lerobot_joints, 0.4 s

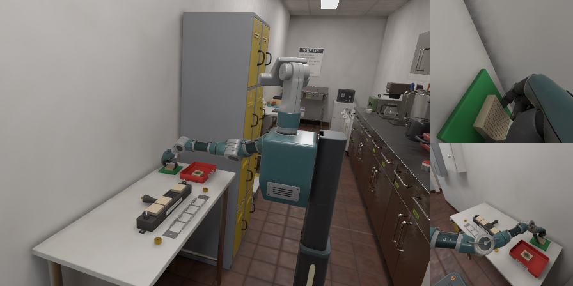R joints 60 35 -43 39 31 -44 -13, 746 -477 29, 5 -51 -86, 99 11 0, 32, tips 15 14 124, 15 78 126, 6 44 74, -10 41 66, -21 39 60. Torso joints 730. Base. Camera -16 953 665, 31 -91 -28, -94 -34 6
{"j1.pos": 59.6, "j2.pos": 35.2, "j3.pos": -43.5, "j4.pos": 38.5, "j5.pos": 30.6, "j6.pos": -44.4, "j7.pos": -12.5, "grip.pos": 33, "thumb_x.pos": 14.7, "thumb_y.pos": 14.1, "thumb_z.pos": 124.4, "index_x.pos": 15.1, "index_y.pos": 78.1, "index_z.pos": 125.6, "middle_x.pos": 6.0, "middle_y.pos": 43.6, "middle_z.pos": 74.1, "ring_x.pos": -9.9, "ring_y.pos": 40.6, "ring_z.pos": 66.0, "little_x.pos": -21.1, "little_y.pos": 38.7, "little_z.pos": 59.6, "t1.pos": 729.8, "forward.pos": 0.0, "left.pos": 0.0, "turn_left.pos": 0.0}

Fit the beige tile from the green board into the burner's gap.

{"j1.pos": 59.7, "j2.pos": 35.7, "j3.pos": -43.3, "j4.pos": 39.6, "j5.pos": 30.7, "j6.pos": -45.4, "j7.pos": -12.5, "grip.pos": 16, "thumb_x.pos": 16.1, "thumb_y.pos": 32.7, "thumb_z.pos": 121.4, "index_x.pos": 17.3, "index_y.pos": 57.6, "index_z.pos": 122.3, "middle_x.pos": 6.0, "middle_y.pos": 43.7, "middle_z.pos": 68.8, "ring_x.pos": -9.9, "ring_y.pos": 40.6, "ring_z.pos": 60.8, "little_x.pos": -20.2, "little_y.pos": 39.7, "little_z.pos": 54.9, "t1.pos": 729.8, "forward.pos": 0.0, "left.pos": 0.0, "turn_left.pos": 0.0}
